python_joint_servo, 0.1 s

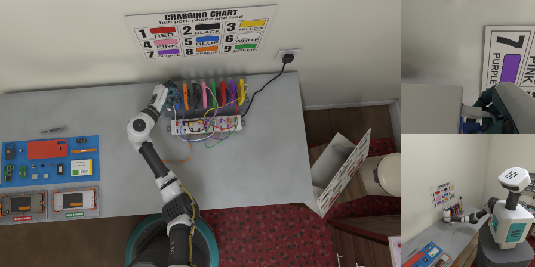R joints 24 24 63 -49 -68 29, 475 -604 990, -34 -75 -57, 79 -56 26, 0, tips 11 40 102, 19 58 109, 7 45 62, -10 43 56, -22 42 51. Torso joints 430. Base. Camera 166 -430 2091, 13 -11 -99, -70 -71 -1
arm.servo_j([0.415, 0.425, 1.102, -0.863, -1.186, 0.513])
arm.gripper.move(0.000)
arm.move_thumb(0.011, 0.040, 0.102)
arm.move_index(0.019, 0.058, 0.109)
arm.move_middle(0.007, 0.045, 0.062)
arm.move_ring(-0.010, 0.043, 0.056)
arm.move_little(-0.022, 0.042, 0.051)
torso.move(0.430)
base.move(0.000, 0.000, 0.000)

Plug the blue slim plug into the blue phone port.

arm.servo_j([0.412, 0.416, 1.067, -0.887, -1.181, 0.550])
arm.move_thumb(0.021, 0.058, 0.091)
arm.move_index(0.023, 0.034, 0.092)
arm.move_middle(0.007, 0.044, 0.063)
arm.move_little(-0.021, 0.042, 0.051)
